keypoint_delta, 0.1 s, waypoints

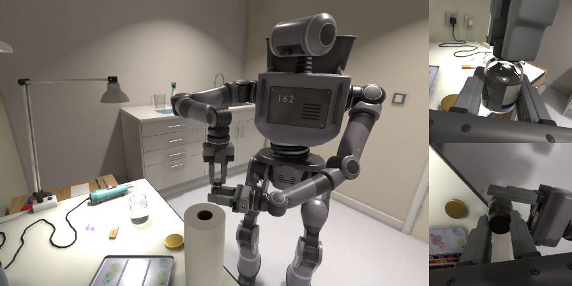R 19 353 647, 1 100 1, 99 -1 12, 28. L 8 411 652, -97 1 26, 26 -1 97, 43. Camera 566, 1 33 94, 100 -3 0

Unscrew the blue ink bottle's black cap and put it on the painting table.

R501495501527500499471501497 L500499500497502492502501510
